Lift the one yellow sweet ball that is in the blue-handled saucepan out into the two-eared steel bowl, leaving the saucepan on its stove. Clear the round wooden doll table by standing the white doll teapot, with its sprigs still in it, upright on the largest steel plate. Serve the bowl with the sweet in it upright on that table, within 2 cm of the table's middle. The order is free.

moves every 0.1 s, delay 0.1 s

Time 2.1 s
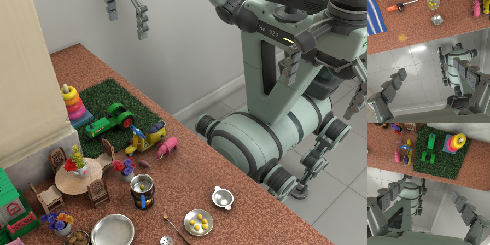C544 R466605444500600500435500576116e487561524 L563602370500600500435500576116e642565389

hold
L500501499
L500507494497500502500
L500516487493499506500
L499524480490499510500e524515498
L496530477488501513500e529520498
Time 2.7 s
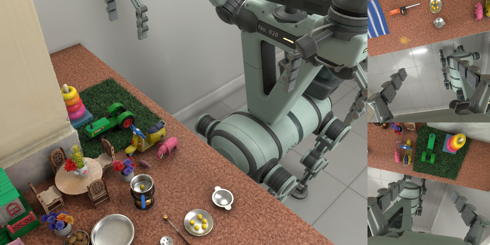C544 R466605444500600500435500576116e487561524 L563606367496600495434501575116e646568388

L491533480486504516500e532527495
L485533486485507518500e532532494
L479528495485510519500e529534494
L475522506487512520500e525535494
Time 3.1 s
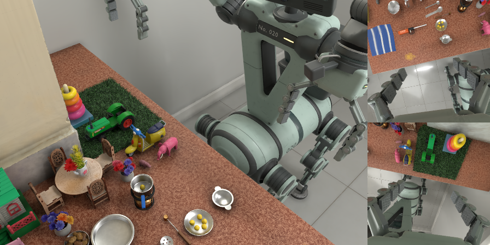C544 R466605443500600500435500576116e487561524 L559620358472593477438501578116e658578386

L475516515489513518500e520532494
L479510518492512515500e514526495
L485505516495509510500
L492502509498504505500
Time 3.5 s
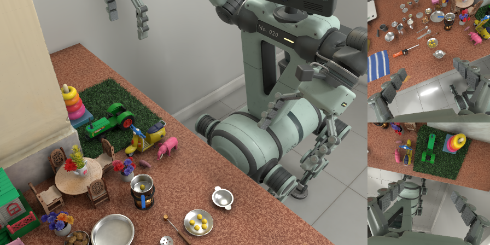C544 R466605444500600500435500576116e487561524 L548628364442576470454500589116e668593383

L497500503500501502500
hold
hold
hold
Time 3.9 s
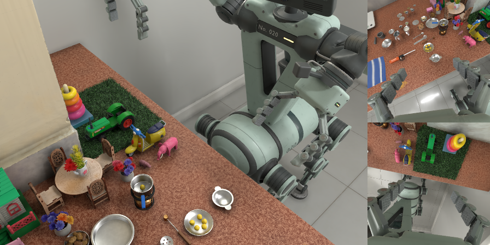C544 R466605444500600500435500576116e487561524 L547628366440574471456500590116e668594383

L500500499
L501499498
L502497495501499502500
L503495492502498503500
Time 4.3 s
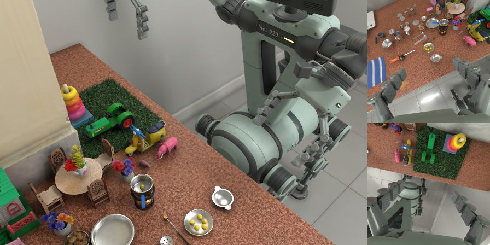C544 R466605444500600500435500576116e487561524 L547627365439574471456499590116e668594382

L504494489503497504500e505510500
L504493487504496505500e506512500
L505491484504496506500e506517498
L505491482505496507500e506521497
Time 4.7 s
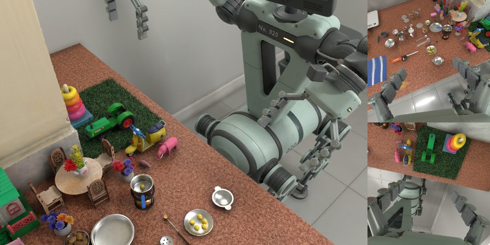C544 R466605444500600500435500576116e487561524 L549624359435571472452490587116e671602382

L505491481506496508500e505524496
L504492480507496508500e503526494
L503492480508496509500e499528492
L501494480509497509500e497529491
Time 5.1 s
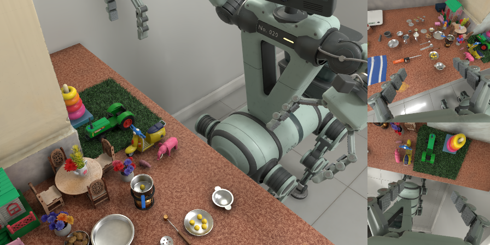C544 R466605444500600500435500576116e487561524 L551620350428565476449474582116e672614379

L497495481509498510500e493531488
L493496483509500510500e487531487
L488496485509501509500e483530484
L483496488510502508500e477529482
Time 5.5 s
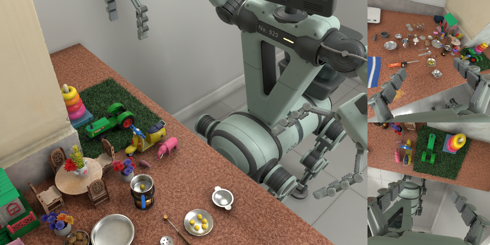C544 R466605444500600500435500576116e487561524 L547618342419557485454455577116e667628373

L476495492509504508500e472524482
L470496496508506507500e466521481
L465496501508507505500e462516481
L459496507507507503500e460509482
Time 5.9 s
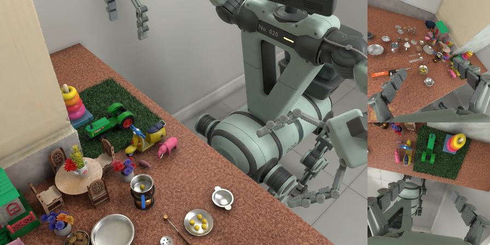C544 R466605443500600500435500576116e487561524 L535616341413550500466441573116e651638365

L453497512506508501500e454502482
L448501519505508498500e451499484
L445504525504507495500e446492486
L444507531501506491500e447486490
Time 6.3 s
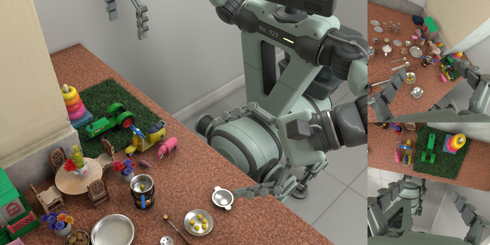C544 R466605443500600500435500576116e487561524 L515616348415551513473436571116e635638359

L445509535498505489500e445477493
L448510537496504488500e448473497
Re500500499 L453510536493502487500e449470502
L459507533490501487500e452466507
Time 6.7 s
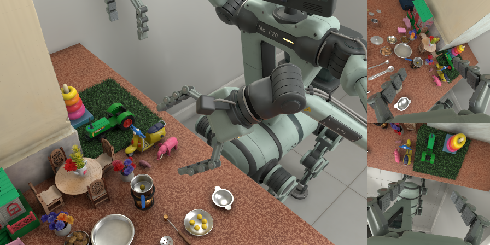C544 R466605443500600500435500576116e487561524 L489620365429568517466446577116e604625357

L465506530488499488500e458465510
L470504525487498489500e463465513
L476502520487497491500e467465515
L480501516486496492500e472467517
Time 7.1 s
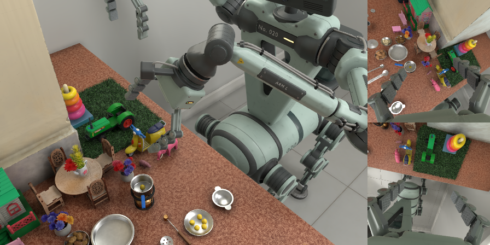C544 R466605444500600500435500576116e487561524 L475622377442581501457468585116e587609363

L484498511486496493500e476469518
L487495508487496495500e480473517
L490494505489495496500e485476516
L493495504490496497500e488480514
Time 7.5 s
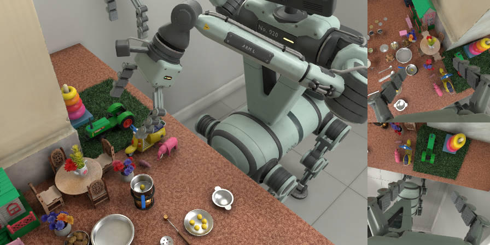C544 R466605444500600500435500576116e487561524 L470621381449584483450488586116e579599369

L495495502491497498500e491484512
L496495501494498499500e494489509
L498497500496499499500e496493506
L499499500
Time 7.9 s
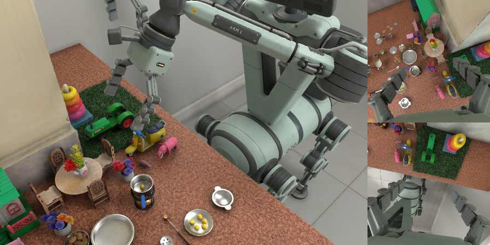C544 R466605444500600500435500576116e487561524 L468619382453583470446500584116e575591375

L500500500
hold
hold
L495507500500498500460
L489515501500496500460
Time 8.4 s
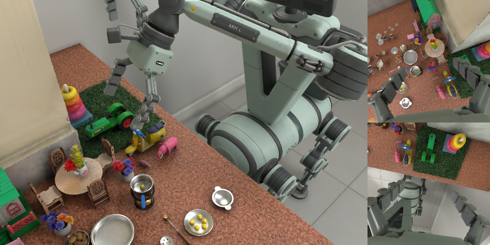C544 R466605444500600500435500576116e487561524 L467620382453583469445500584116e574591375

L481524502500495500460
L476529502500494500500
L475531502500494500460
L477530501500494501460
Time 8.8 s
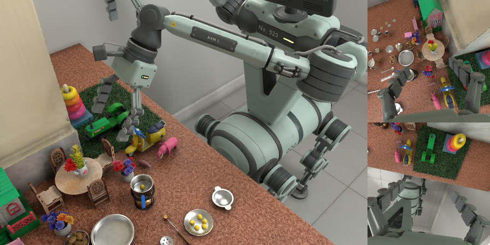C544 R466605444500600500435500576116e487561524 L457632382457583466438500579087e564596379

L483523501500496501465e484506509
L488514501500497501500e490503507
L494506501
hold
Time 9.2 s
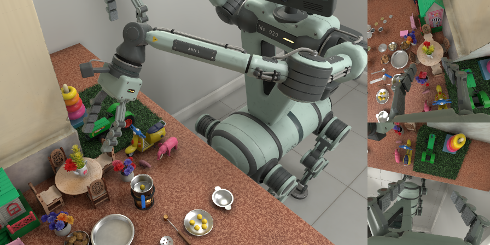C544 R466605444500600500435500576116e487561524 L452639383458583464434500575058e559599382

hold
hold
hold
hold
L496507497
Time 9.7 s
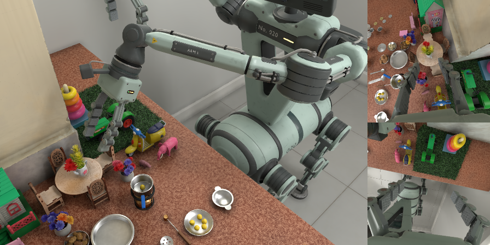C544 R466605444500600500435500576116e487561524 L452639383458583464434499575052e559599382

L492514494
L489521492
L487523491
L488521492499501500500
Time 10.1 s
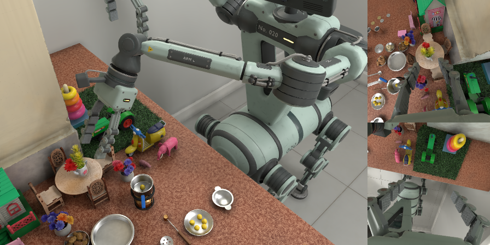C544 R466605444500600500435500576116e487561524 L448646380458583464434499575052e556604383

L491518493
L493514494500500500500
L494511495
L497506497
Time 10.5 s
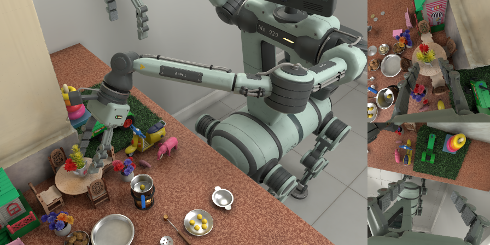C544 R466605444500600500435500576116e487561524 L444653377458583464435500576052e553608384

hold
L500500500
hold
L500500500500500500460
L500500500500500500460
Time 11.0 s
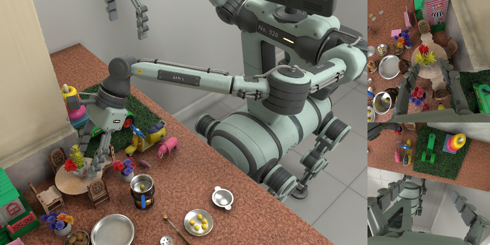C544 R466605444500600500435500576116e487561524 L443654377458583464435500576052e553609384

L500500500500500500460
hold
hold
L500500500500500500460
L500500500500500500467
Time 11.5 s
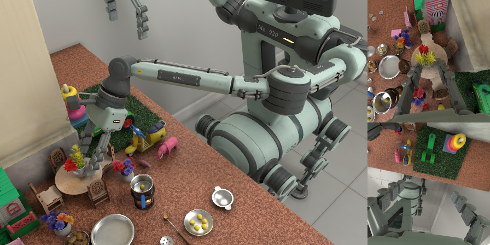C544 R466605444500600500435500576116e487561524 L443654377458583464435500576026e553609384

hold
hold
hold
hold
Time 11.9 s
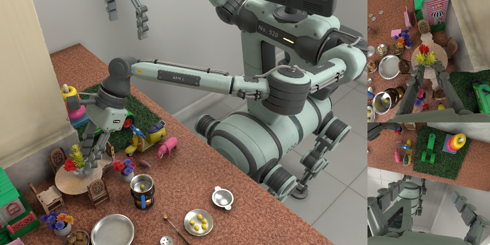C544 R466605444500600500435500576116e487561524 L443654377458583464435500576024e553609384

hold
L500491500
L500480500e502489503
L502470498e502484504
L504467494500502500500e505484501
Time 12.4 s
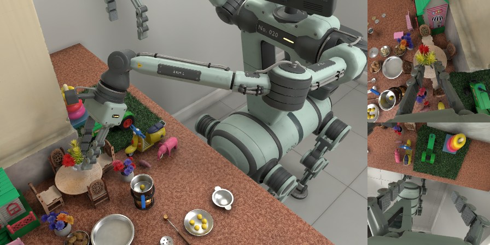C544 R466605444500600500435500576116e487561524 L443649377458583464435500576024e553607385

L513475481500505500500
L521486467500509500500
L526495458500511500500
L527500457500511500500
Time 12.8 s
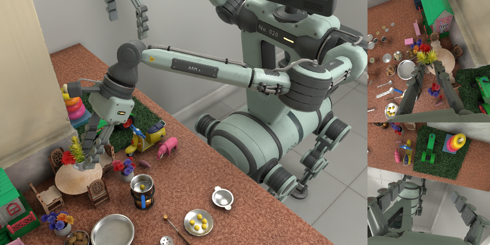C544 R466605444500600500435500576116e487561524 L450639366454583468443500582024e560603380

L528502458500511500500e535508475
L527504459500511500500e532508479
L523515465500509500500e526512483
L517529474500506500500
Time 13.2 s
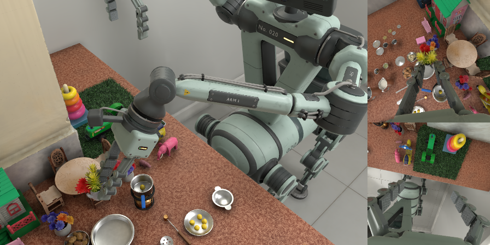C544 R466605444500600500435500576116e487561524 L463642346449583477458500591024e577608367

L509537486500503500500
L503536495
L500528499
L500519500
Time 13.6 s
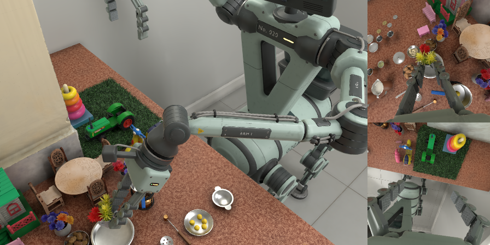C544 R466605443500600500435500576116e487561524 L465657342448583478461500592024e581616363

L500510500
hold
hold
hold
L500506500
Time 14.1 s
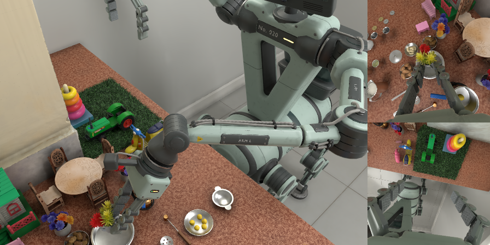C544 R466605444500600500435500576116e487561524 L465660342448583478461500592024e581617363

L500512500500501500500
L501515499
L501513500
L500509501e500499500
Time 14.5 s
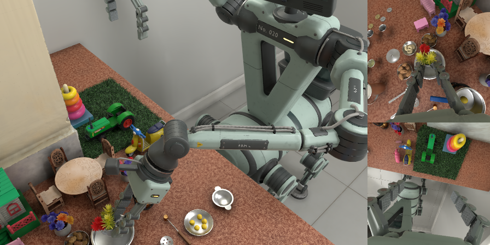C544 R466605443500600500435500576116e487561524 L465665342448583479462500592024e582620363

L500506500e499498500
L500503500
hold
hold
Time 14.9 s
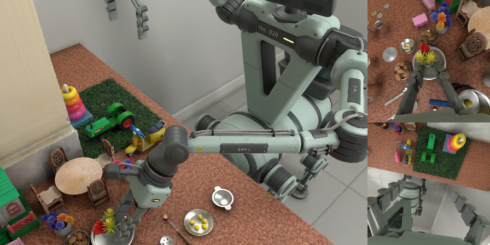C544 R466605443500600500435500576116e487561524 L465667342448583479462500592024e582620363

hold
L500500500500500499520
hold
L500500500500500500500
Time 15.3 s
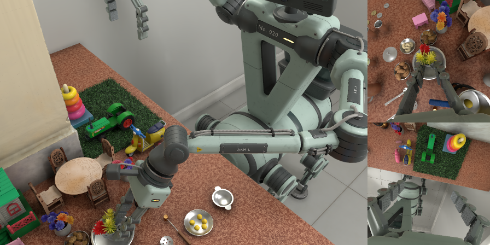C544 R466605444500600500435500576116e487561524 L465667342449583479462500592024e581620363

hold
hold
hold
L501499500
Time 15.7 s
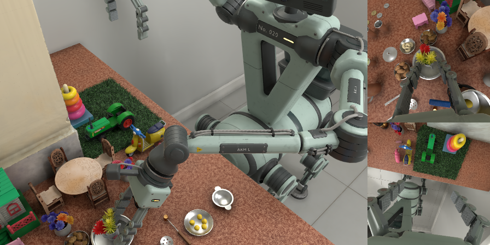C544 R466605444500600500435500576116e487561524 L465667342449583479462500592044e582620363

L504493502
L508486504
L513477506
L517472507
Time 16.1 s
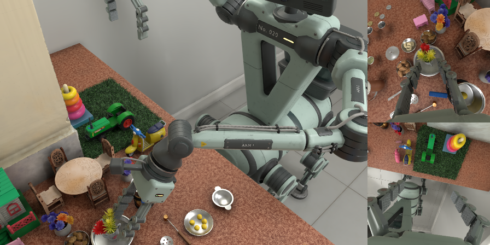C544 R466605444500600500435500576116e487561524 L468663343448583478462500592044e584618362

L519470508
L518471508
L514478506
L509486504
